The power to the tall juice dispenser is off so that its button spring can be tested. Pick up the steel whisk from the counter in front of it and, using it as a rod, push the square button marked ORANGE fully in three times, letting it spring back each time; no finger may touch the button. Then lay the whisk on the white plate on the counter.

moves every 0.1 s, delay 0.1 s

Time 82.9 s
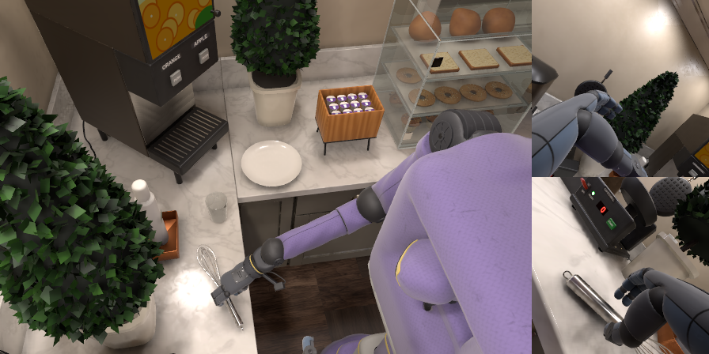C552 R477775361469595501416473453038t516513605i526567606m507567606e575714395 L505646286469511594595504531083t517511604i526408607m507408607e580697217

R500503500
R499503500
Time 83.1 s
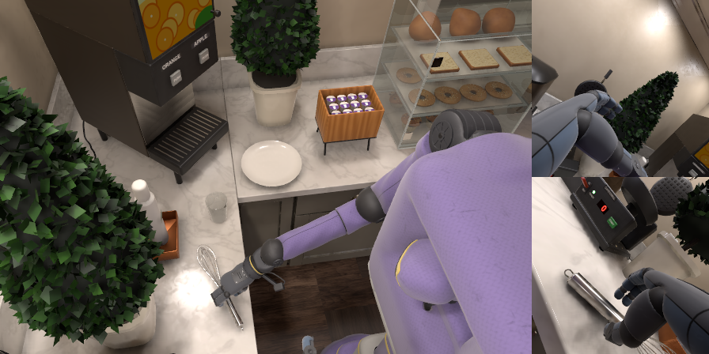C552 R476776361469595501416473453038t516513605i526567606m507567606e574713395 L505646286469511594595504531083t517511604i526408607m507408607e580697217

R499504500
R499503500
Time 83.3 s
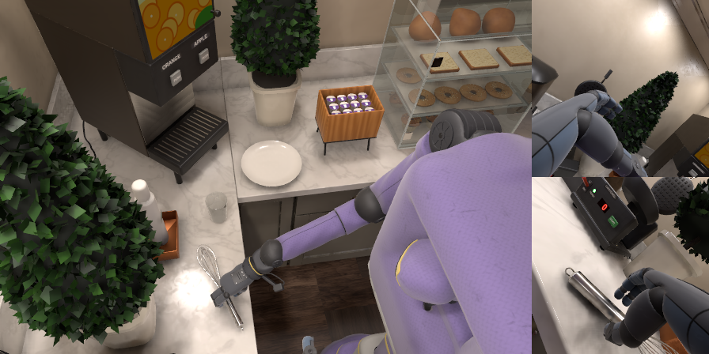C552 R476777361469595501416473453038t516513605i526567606m507567606e573713395 L505646286469511594595504531083t517511604i526408607m507408607e580697217

R500503500
R500502500
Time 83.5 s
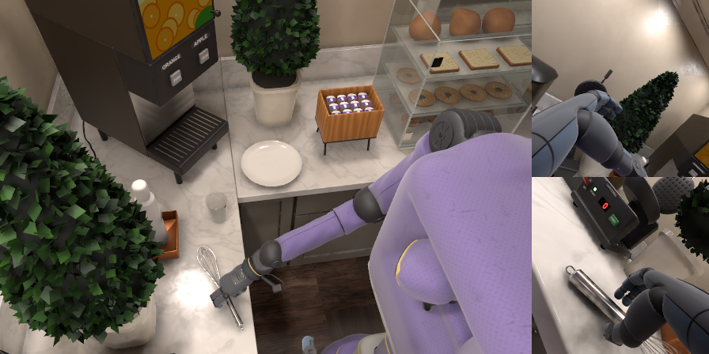C552 R476778361469595501416473453038t516513605i526567606m507567606e572713394 L505646286469511594595504531083t517511604i526408607m507408607e580697217

R500502500
R500501500
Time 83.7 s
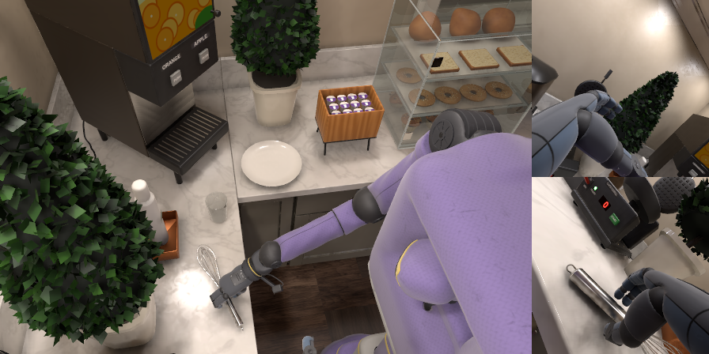C552 R475779361469595501416473453039t516513605i526567606m507567606e572713394 L505646286469511594595504531083t517511604i526408607m507408607e580697217

R502499500
hold
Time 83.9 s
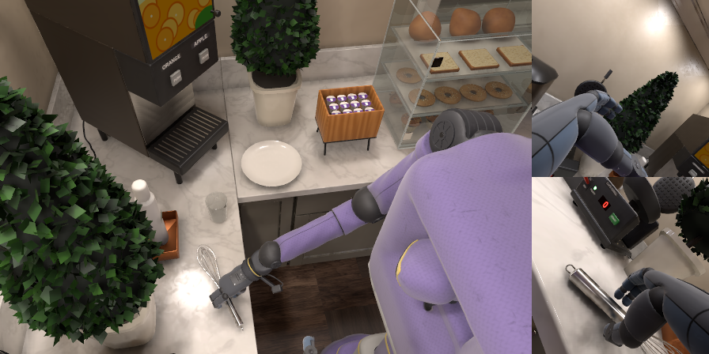C552 R475779361469595501416473453039t516512605i526567606m507567606e571712394 L505646286469511594595505531083t517511604i526408607m507408607e580697217

Rt501501500
Rt501501500
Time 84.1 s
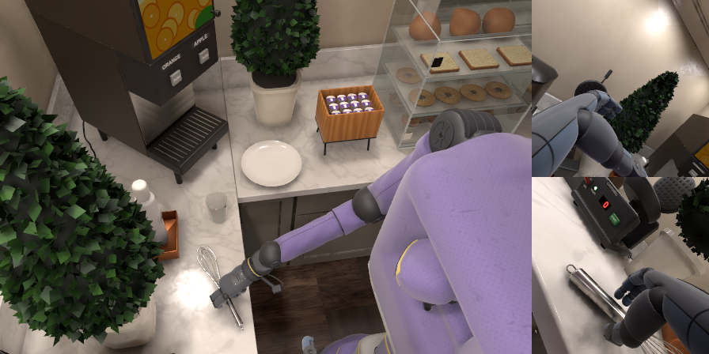C552 R476779361469595501416473453038t516513605i526567606m507567606e572712394 L505646286469511594595504531083t517511604i526408607m507408607e580697217

Rt501501501
hold
Rt501505500i500496500m500496500
R500500500
R499500499i500496500m500496500
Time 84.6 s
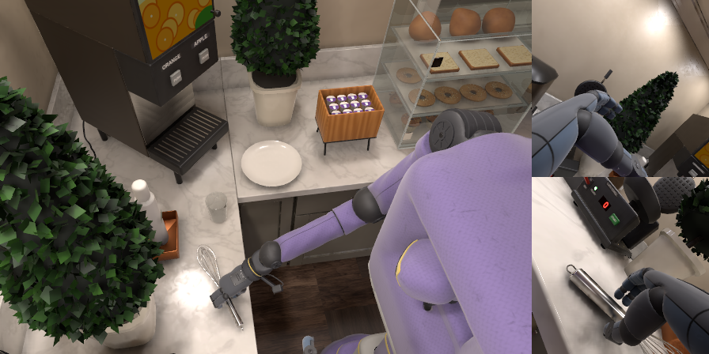C552 R476779361469595501416473453037t516514606i526567606m507567606e572713394 L505646286469511594595505531083t517511604i526408607m507408607e580697217

R499500499t500504500i500496500m500496500
Rt500503500i500496500m500496500
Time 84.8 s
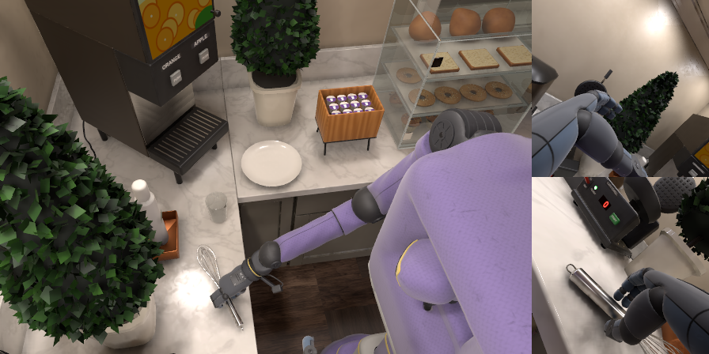C552 R475779361469595501416473453030t517517605i526563606m507563606e571712394 L505646286469511594595505531083t517511604i526408607m507408607e580697217

Rt500503500i500496500m500496500
Rt500504500i500496500m500496500
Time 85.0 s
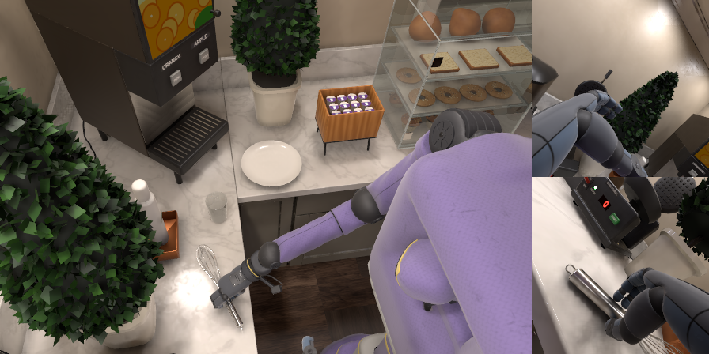C552 R475779361469595501416473453027t517519605i526561606m507561606e571712394 L505646286469511594595504531083t517511604i526408607m507408607e580697217

Ri500496500m500496500
Rt500504500i500496500m500496500
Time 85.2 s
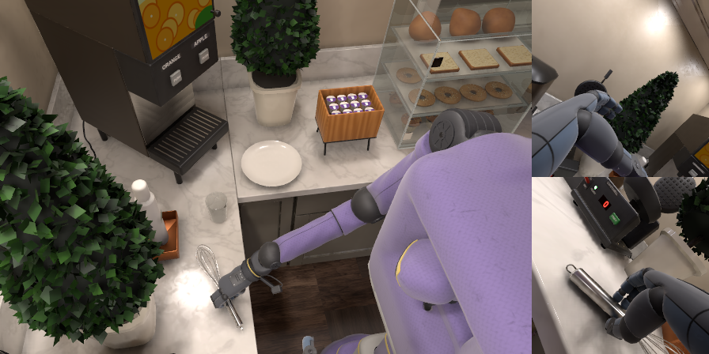C552 R475779361469595501416473453023t517520605i526559606m507559606e571712394 L505646286469511594595505531083t517511604i526408607m507408607e580697217

Rt500504500i500496500m500496500
R501496500t500499500i500496500m500496500
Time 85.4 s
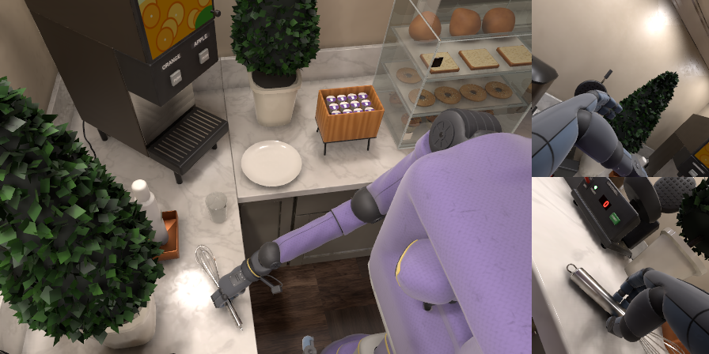C552 R475779361469595501416473453019t517522605i526557606m507557606e571712394 L505646286469511594595504531083t517511604i526408607m507408607e580697217

R501491501500499500500t500503500i500498500m500499500
R501483503t501516495i500491496m500496498
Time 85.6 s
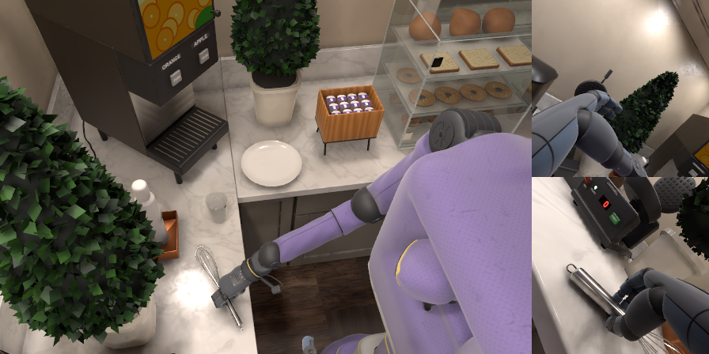C552 R475779361469595501416473453018t517522606i526555607m507555607e571712394 L505646286469511594595504531083t517511604i526408607m507408607e580697217

R501474505499498500500t503528490i500485493m500493497
R501467510499497500500t503531487i500481490m500490496
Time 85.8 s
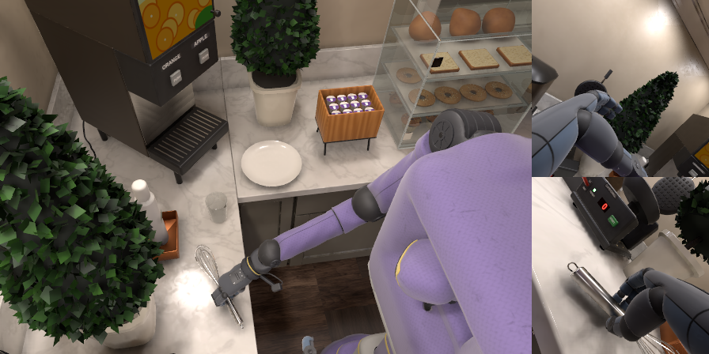C552 R475776362469595500417473452017t517522606i526555606m507555606e572712395 L505646286469511594595504531083t517511604i526408607m507408607e580697217

R502461516499496500500m500490496
R502456523498495500500i500479490m500488496
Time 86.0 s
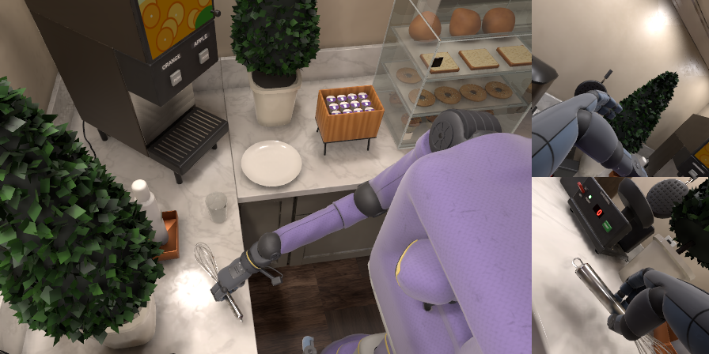C552 R475769363469595499418473450014t517525605i526555606m507555606e574712400 L505646286469511594595505531083t517511604i526408607m507408607e580697217

R503454529498494499500
R504453533498494499500
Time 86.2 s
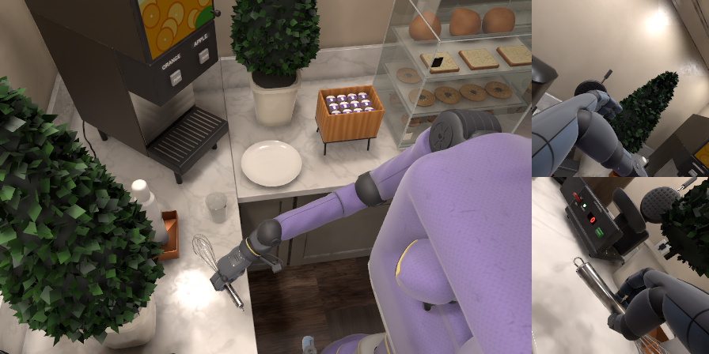C552 R475760368469595497419472448013t517526605i526554606m507555606e574710408 L505646286469511594595505531083t517511604i526408607m507408607e580697217

R505453534499494499500
R505453535499494500500
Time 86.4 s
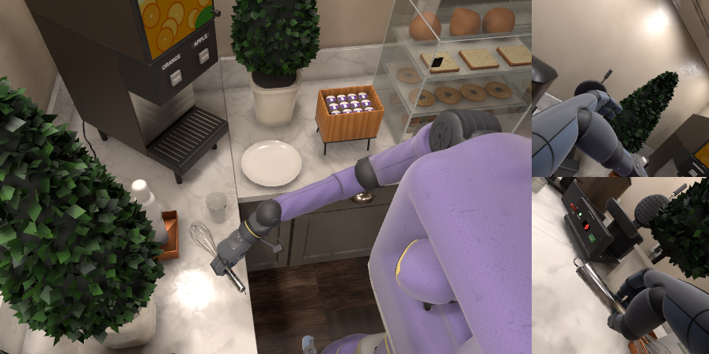C552 R476750375470595494422472445013t517525605i526554606m507554607e575706418 L505646286469511594595505531083t517511604i526408607m507408607e580697217

R505454535498494500500
R505455537498494499500e501470535
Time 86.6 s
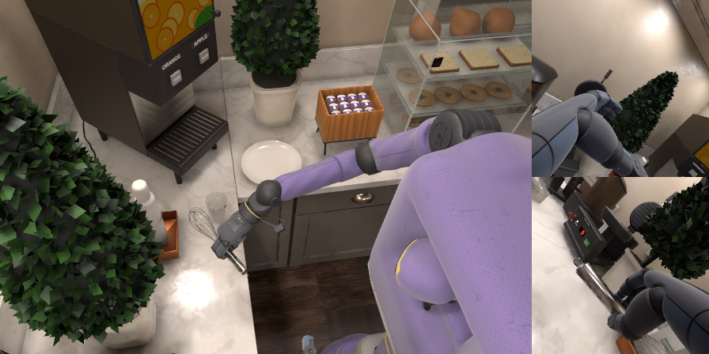C552 R477741382470595493424472441013t517525605i526554607m507554607e575700427 L505646286469511594595505531083t517511604i526408607m507408607e580697217

R506455537499494499500
R507455536499494500500
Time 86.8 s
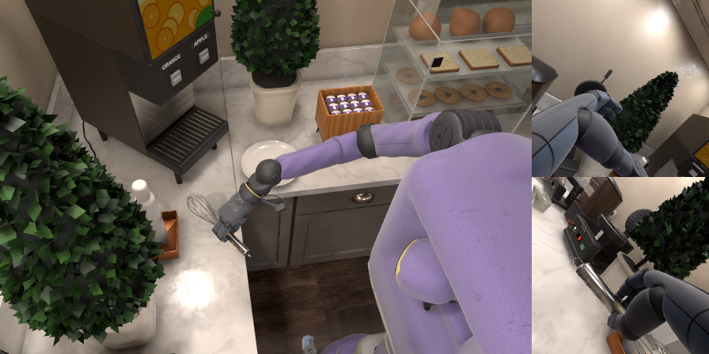C552 R478731390471595490427471438013t517525605i526554607m507554607e575693435 L505646286469511594595505531083t517511604i526408607m507408607e580697217

R507455537499494500500
R507456536499494500500
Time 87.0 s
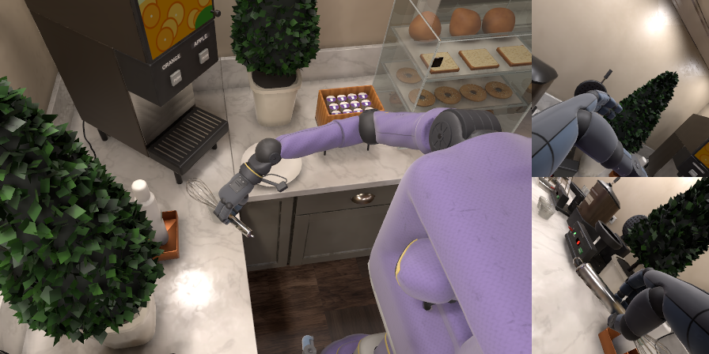C552 R479721398472595488429471435013t517525605i526554607m507554607e576687442 L505646286469512594595505531083t517511604i526408607m507408607e580697217

R507455536499494500500
R508455536499494500500
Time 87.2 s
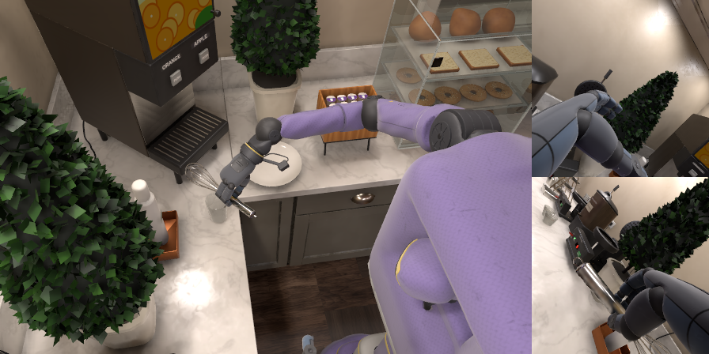C552 R481712405472595487432471432013t517525605i526554607m507554607e578680447 L505646286469512594595505531083t517511604i526408607m507408607e580697217

R509455536498494500500
R510456535498494500500
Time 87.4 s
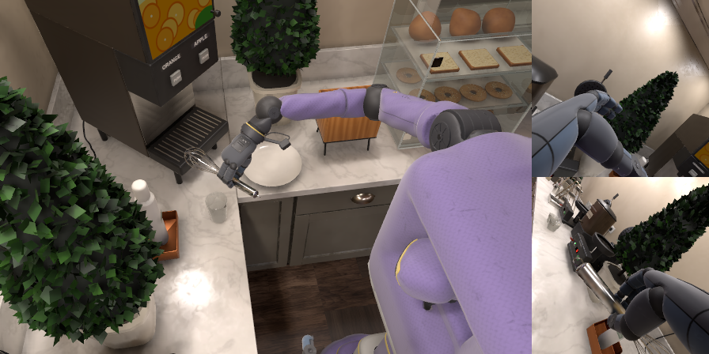C552 R482703413473595485436470430013t517525605i526554607m507554607e579674451 L505646286469512594595504531083t517511604i526408607m507408607e580697217

R511456536499495500500
R511459533500495500500
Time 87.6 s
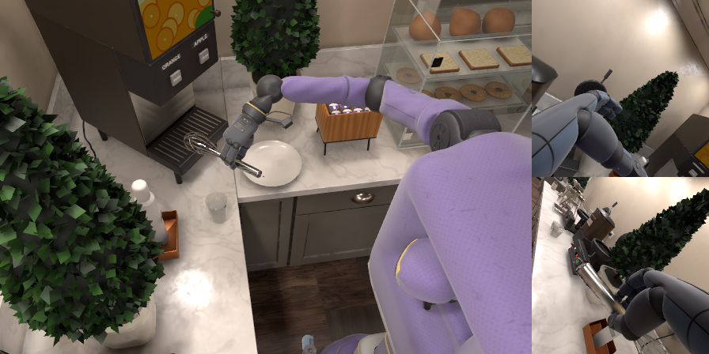C552 R484693421473595482439469427013t517525605i526554607m507554607e580670453 L505646286469512594595505531083t517511604i526408607m507408607e580697217

R510462529500495500500
R509467524499496500500
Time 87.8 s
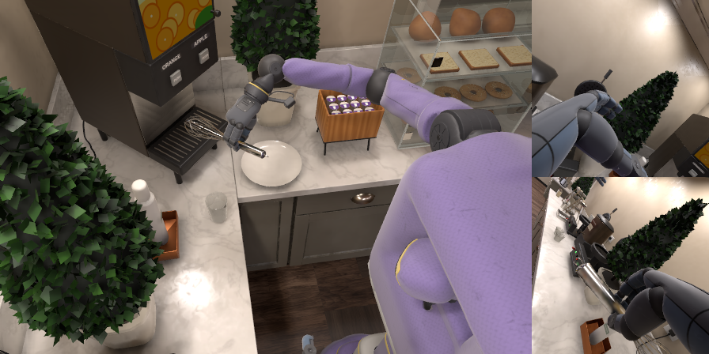C552 R486685428474595481442469425013t517525605i526554607m507554607e580665455 L505646286469512594595505531083t517511604i526408607m507408607e580697217

R508473520499497500500
R507479516500498501500
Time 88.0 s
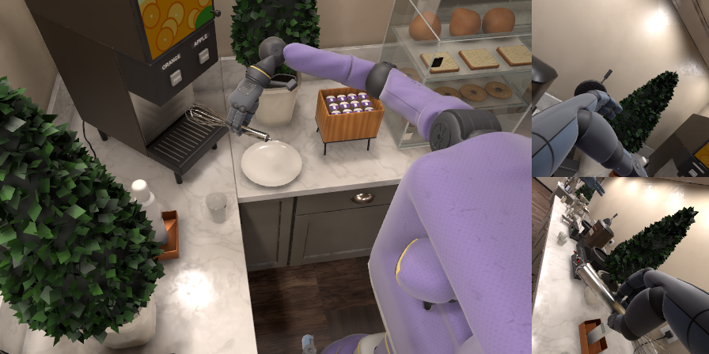C552 R488678434475594479444468423013t517525605i526554607m507554607e580662456 L505646286469512594595505531083t517511604i526408607m507408607e580697217

R506483511500499501500
R505489506500499500500
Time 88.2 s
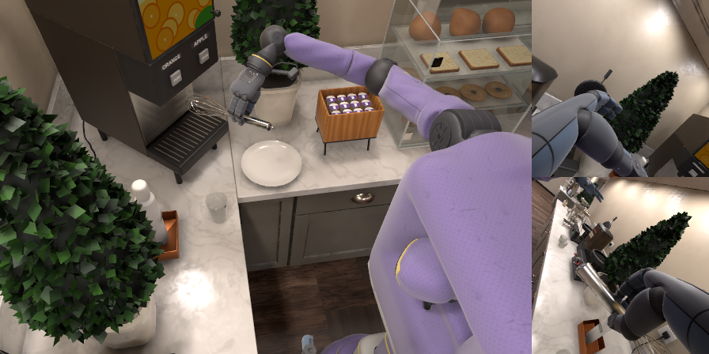C552 R489673437474594478446467423013t517525605i526554607m507554607e580660456 L505646286469512594595505531083t517511604i526408607m507408607e580697217

R504494502
hold
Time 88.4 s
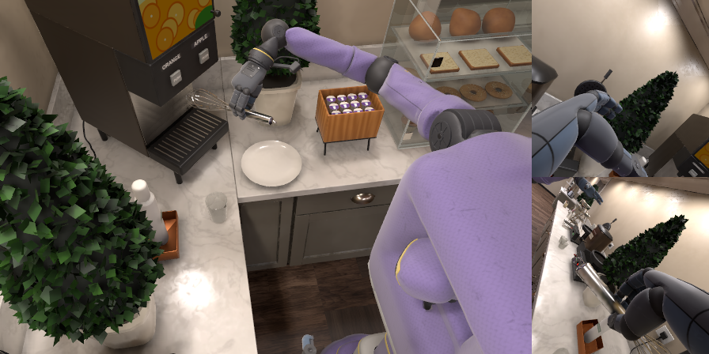C552 R490671439474594478446467422013t517525605i526554607m507554607e580659456 L505646286469512594595505531083t517511604i526408607m507408607e580697217

R502498499
hold
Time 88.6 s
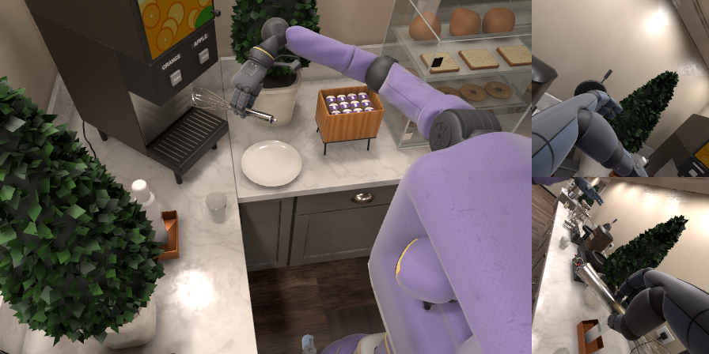C552 R490671439475594478446467422013t517525605i526554607m507554607e580659457 L505646286469512594595505531083t517511604i526408607m507408607e580697217

hold
hold
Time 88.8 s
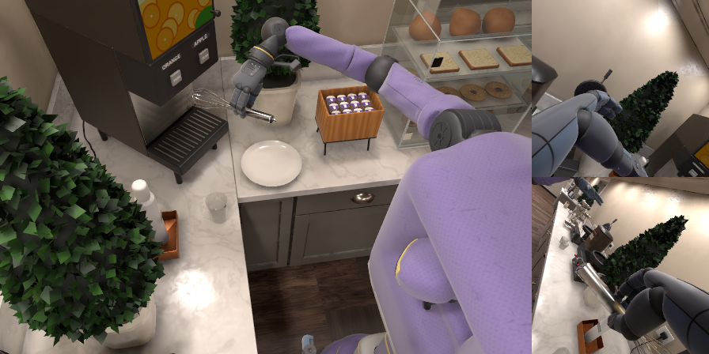C552 R490671440475594478446467422013t517525605i526554607m507554607e579659457 L505646286469512594595505531083t517511604i526408607m507408607e580697217

hold
R502499497
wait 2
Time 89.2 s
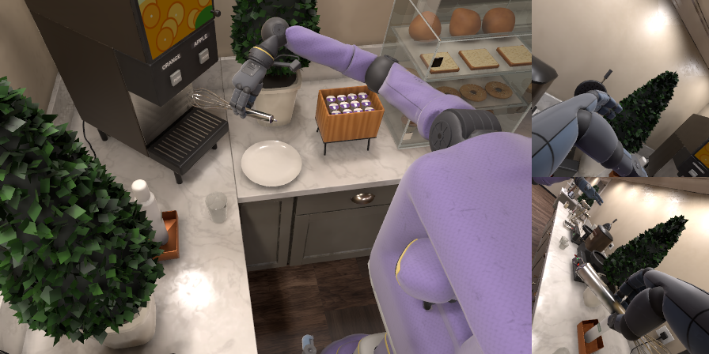C552 R490671439475594478446467422013t517525605i526554607m507554607e580659457 L505646286469512594595505531083t517511604i526408607m507408607e580697217

hold
R501497500501500502500
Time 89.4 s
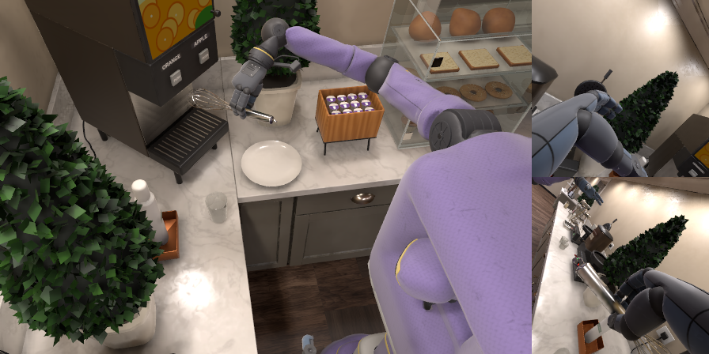C552 R490671439475594478446467422013t517525605i526554607m507554607e580659457 L505646286469512594595505531083t517511604i526408607m507408607e580697217

R499497502503500504500
R498497503504500506500
